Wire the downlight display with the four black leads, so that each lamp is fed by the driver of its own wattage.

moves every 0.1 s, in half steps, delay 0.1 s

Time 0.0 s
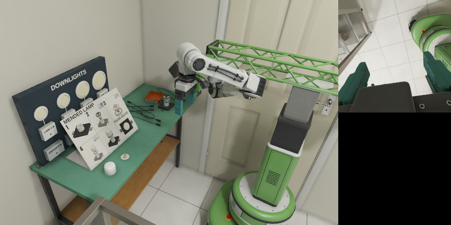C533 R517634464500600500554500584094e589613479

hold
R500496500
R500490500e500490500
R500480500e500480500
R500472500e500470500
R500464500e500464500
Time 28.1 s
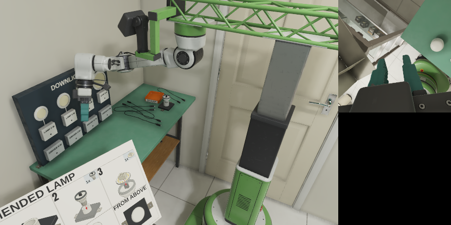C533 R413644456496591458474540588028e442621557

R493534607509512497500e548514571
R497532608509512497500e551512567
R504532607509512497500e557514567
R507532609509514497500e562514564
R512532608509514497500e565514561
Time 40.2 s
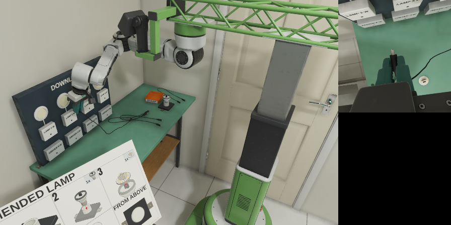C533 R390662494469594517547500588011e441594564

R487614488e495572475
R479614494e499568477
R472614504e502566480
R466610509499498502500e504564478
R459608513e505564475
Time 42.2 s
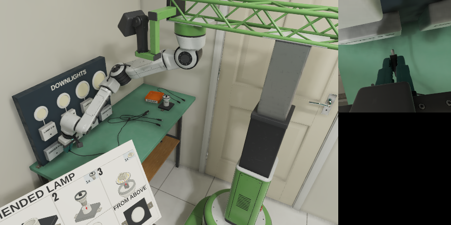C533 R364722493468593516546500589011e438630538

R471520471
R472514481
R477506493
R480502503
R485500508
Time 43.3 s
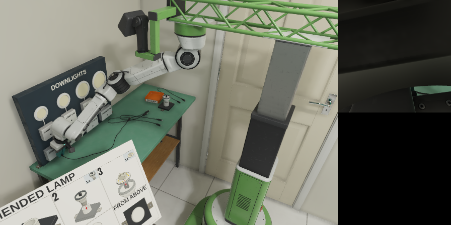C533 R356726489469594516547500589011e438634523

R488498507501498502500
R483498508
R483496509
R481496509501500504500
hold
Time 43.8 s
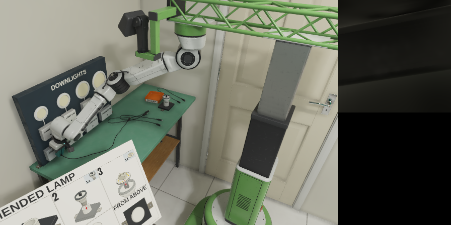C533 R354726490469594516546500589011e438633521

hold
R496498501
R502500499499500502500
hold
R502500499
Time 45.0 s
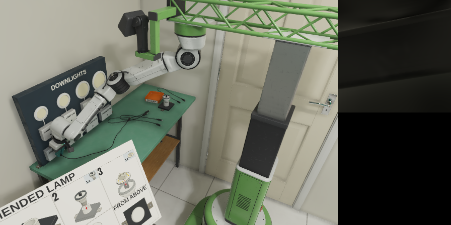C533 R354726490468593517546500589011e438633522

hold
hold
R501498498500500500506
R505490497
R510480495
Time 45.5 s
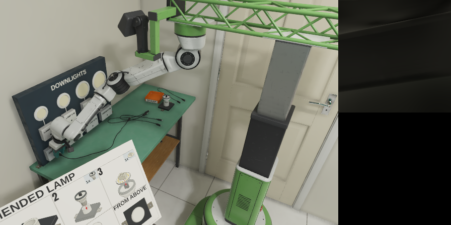C533 R354727490468593516546500589028e438633521

R517466492
R522456490500502500500e489468536
R533446489499508498500
R543440490497514497500
R558442503493524496500
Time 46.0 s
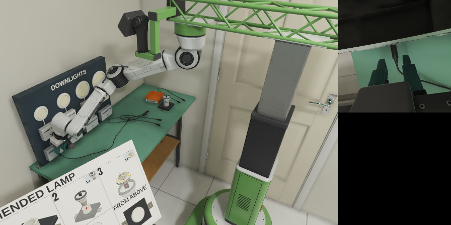C533 R359717487469593517548500588028e436627530

R569452521491530495500e506478571
R574466547493534494500e517486582
R576484568493536494500e528498590
R573496584493538494500e535506592
R571502590493538494500e542508590
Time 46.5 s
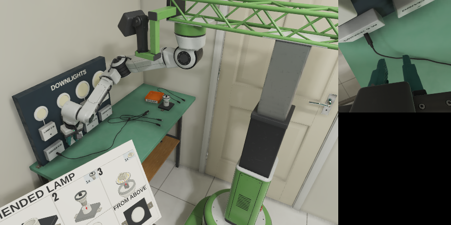C533 R377706495476595518569504572028e439623550

R569504591495536494500e548510585
R567506591495536494500e553510582
R566506593496538493500e556512577
R566506593498538493500e561510575
R564504592499536496500e563508569
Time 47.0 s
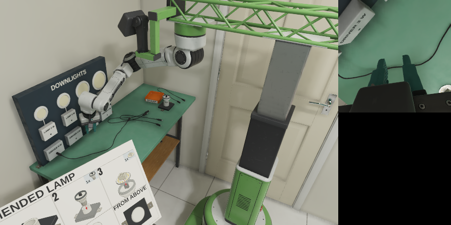C533 R395707519487597519589503545028e453625572

R565504590499536496500e566506566
R565504590499536496500e569504562
R565506590499536496500e573504557
R564506592501538496500e574504551
R565506590504538495500e574500547
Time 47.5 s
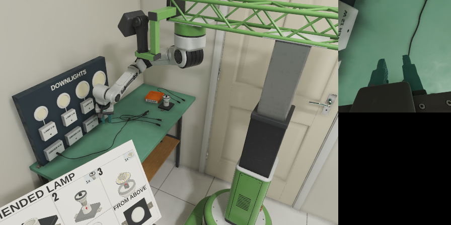C533 R412708543497598521599500513028e471627590

R565504590504536495500e575498543
R564504592503536497500e576498539
R565504590503536497500e577494537
R565504590506536495500e584512527
R565504590506536495500e589524518
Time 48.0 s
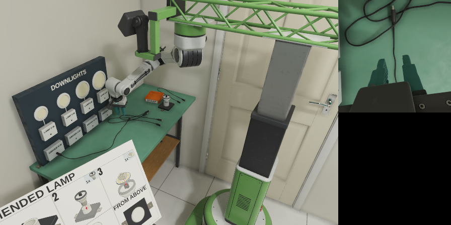C533 R430710566507597522598497479028e492626601

R565506590507536498500
R564506592507536498500
R563508590507536496500e565492513
R562514587509534497500e565514500
R561524583509534497500e565534490
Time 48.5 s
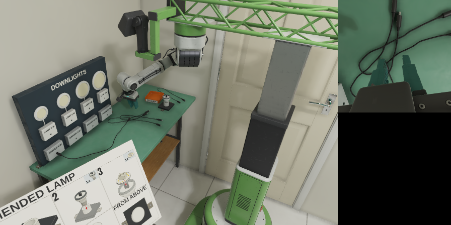C533 R447711590518596523585497448028e513629605

R554540570509530498500e551542484
R542552556509526498500e537552473
R527550535507516498500e521550473
R514540517504508499500e508532481
R505522506
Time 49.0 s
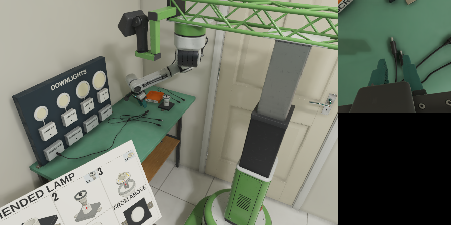C533 R460722607526594524570499428028e526640600

hold
hold
hold
hold
R505510506500500500494e509516490
R511520512500498500500e516530482
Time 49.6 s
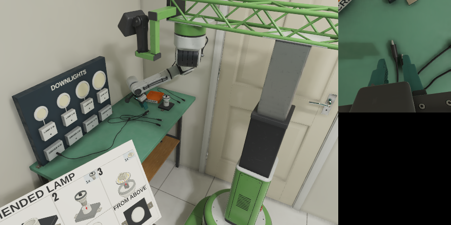C533 R460725608526593525569500428028e526642599

R518532516e518528480
R522536519500498500500e516526480
R518534516500498500500e515528479
R511526512e510524482
R505520506e502516488
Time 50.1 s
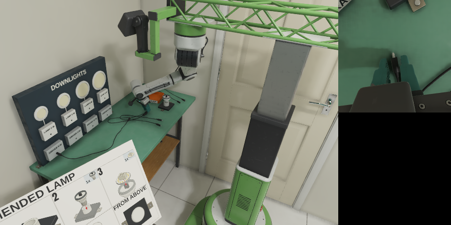C533 R465733612526593525570500429022e530649594

R501514502
R495508494
R492502491
R491500489
R492500491
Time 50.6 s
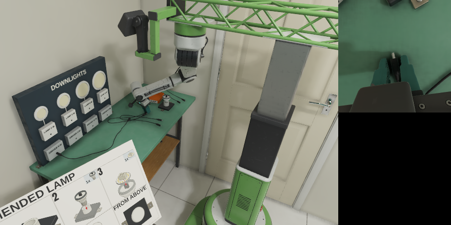C533 R464736612526593525570500429022e529652592

R495500494
hold
R501500498500500500478
hold
R500500500
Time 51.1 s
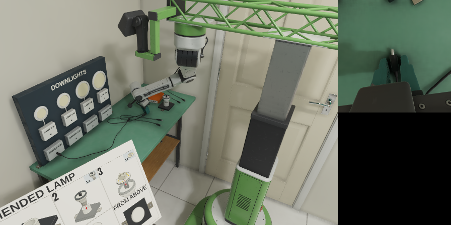C533 R463736611526593525570500429022e529652591

hold
hold
hold
hold
hold
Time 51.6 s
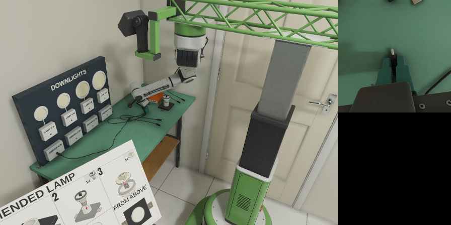C533 R463736611526593525570500429011e529652591

hold
hold
R500490500
R500476500500498500500
R498450501500496500500e509478517
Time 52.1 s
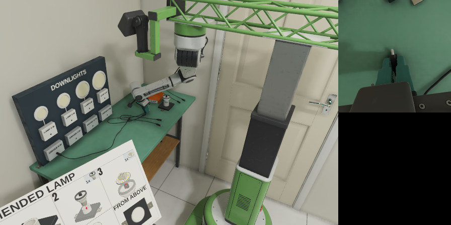C533 R463735611526593525570500429011e529652592

R495426503498492499500e512466524
R489406503496488501500e510458528
R482396503494484500500e506454529
R478392504494482500500e499450531
R475392505494482500500e493450529
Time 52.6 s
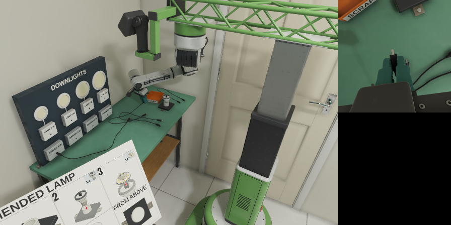C533 R460713611522594525578499437011e532643597

R475392507496482501500e490448528
R473392507496482501500e485428535
R474392503496482501500e482404540
R475392499496482501500e482388539
R478392498496482501500e482378532
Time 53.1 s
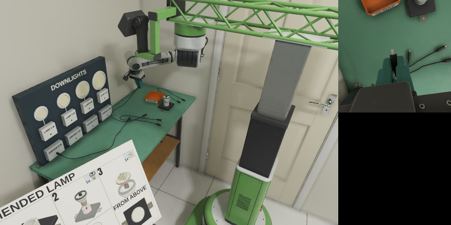C533 R453684612517595525587497451011e529625606

R478392496494482500500e487386523
R479390494494482500500e490404514
R480390490496482501500e491394508
R481392488497480503500e495400503
R481392488496480507500e505424497
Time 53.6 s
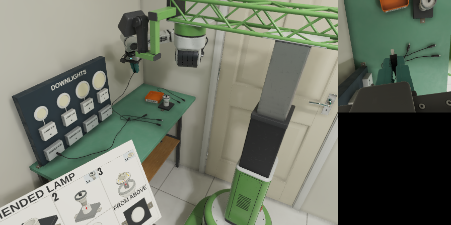C533 R448655611512596524594497467011e526596612

R479392487496480513500e512446495
R479394485495480517500e523460494
R477388485496480520500e523458494
R477392485496480522500
R476392482498478522500
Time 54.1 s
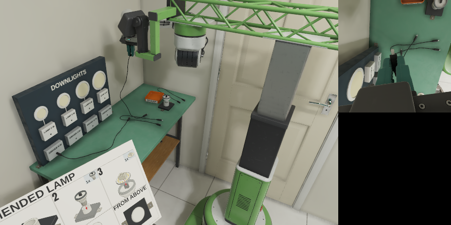C533 R442626607493597521598510485011e529581611

R477394479498480520500
R479400473501480519500e504468493
R480412469502482515500e498468493
R484430464501486511500e493472494
R485450458500488508500e489476495
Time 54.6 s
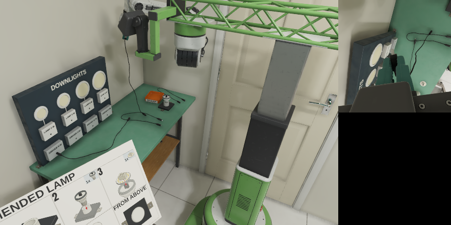C533 R436600600474595519596526503011e531573609

R487470444503488505500
R490486428504486501500
R488504413505484497500
R485520402504484493500
R482536399505484491500
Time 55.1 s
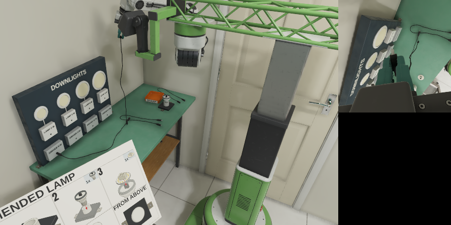C533 R433596582470594518595527516011e526567608

R479544402505482491500e430482490
R480550406505482491500e417500490
R477554408505482491500e407514489
R475558407505482491500e405510482
R475556407505482491500e405502474
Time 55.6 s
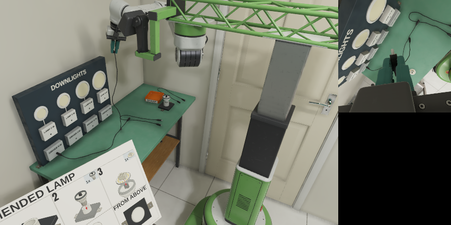C533 R427609557476595518593518532011e505565606

R477554408504482493500e405502468
R475554407504482493500
R476550405504482495500
R477546403503482497500
R479544402503482497500
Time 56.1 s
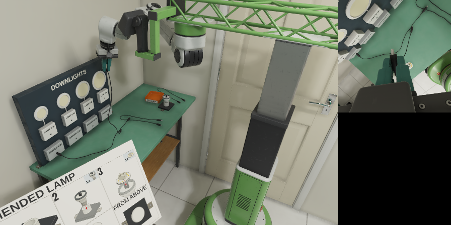C533 R420623532479596519588510547011e479566596

R480544400503482497500e411512434
R478542399503482497500e415512427
R477542401503482497500e420518424
R475546403502482499500e425528423
R474550407502482499500e432530421
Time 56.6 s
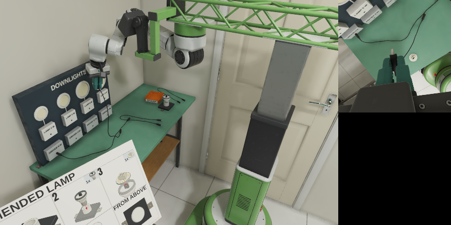C533 R413635506479596519579505561011e455570578

R470554410502480499500e440534422
R464558416502480501500e448540424
R456566431503482503500e456546431
R448574449503482503500e467550444
R442578477503480503500e480554469
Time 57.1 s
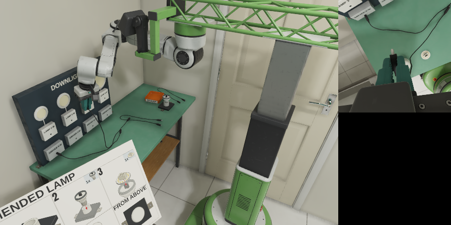C533 R404651485477595519568502574011e439580558

R434580503501480502500e491552489
R432578526503482505500e500544508
R430574540503482505500
R428572545503482503500
R425570542503482503500e503540505
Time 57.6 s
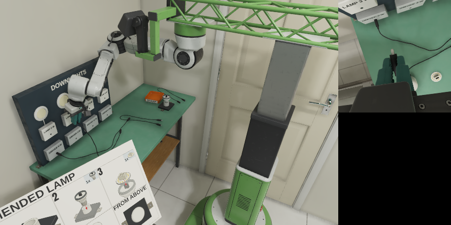C533 R386672488471594517554501584011e436593554

R421566533503486503500e497534489
R424560523501490502500e492534477
R440546513
R458528508
R478510504499500502500
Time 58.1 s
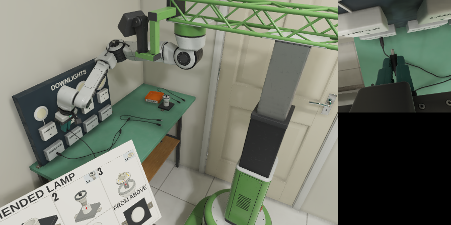C533 R369688494469594516546500589011e435602550

R493502504
hold
hold
hold
R495504494
R488510486
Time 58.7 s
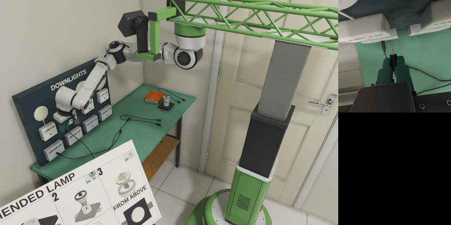C533 R367689495468593516546500589011e435604549

R479516473
R472518469
R471518472
R473514479e493510460
R475508493
